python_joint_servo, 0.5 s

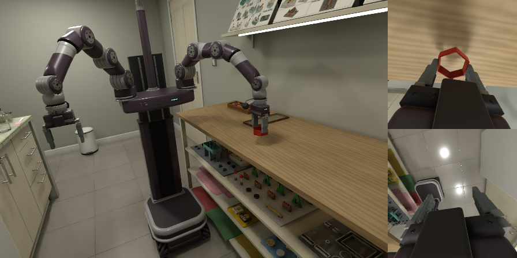R joints 38 41 2 90 0 46 -38, 426 -471 189, 0 0 -100, 0 -100 0, 94. L joints 22 48 31 55 1 45 62, 528 375 81, 1 0 -100, 100 -9 1, 67. Torso joints 793. Base. Camera 1365 -305 478, -88 34 -33, 40 91 -10
right.servo_j([0.659, 0.724, 0.042, 1.568, 0.001, 0.809, -0.660])
right.gripper.move(0.094)
left.servo_j([0.386, 0.840, 0.539, 0.961, 0.013, 0.791, 1.087])
left.gripper.move(0.067)
torso.move(0.793)
base.move(0.000, 0.000, 0.000)

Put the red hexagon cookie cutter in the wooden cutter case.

right.servo_j([0.658, 0.725, 0.042, 1.566, 0.001, 0.809, -0.659])
left.servo_j([0.614, 0.590, 0.699, 1.226, 0.007, 0.628, 0.771])
left.gripper.move(0.062)
